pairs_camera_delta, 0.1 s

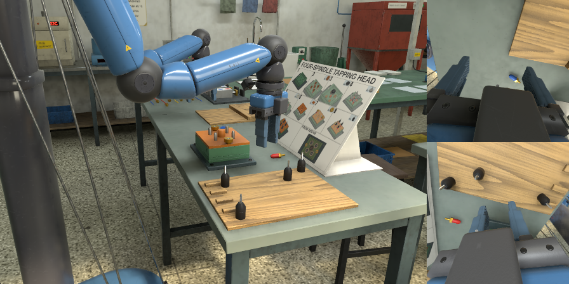R 138 -6 924, 0 94 33, -71 23 -66, 36. L -47 -174 1412, 0 95 32, 94 -11 31, 94. Base. Camera 415, 0 -94 -33

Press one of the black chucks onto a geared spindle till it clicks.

R: position x=+7 y=+2 z=-2 rotation rx=+0.0 ry=-7.6 rz=-2.6 grip=-14 | L: position x=+0 y=-1 z=-2 rotation rx=+0.2 ry=+0.1 rz=+0.1
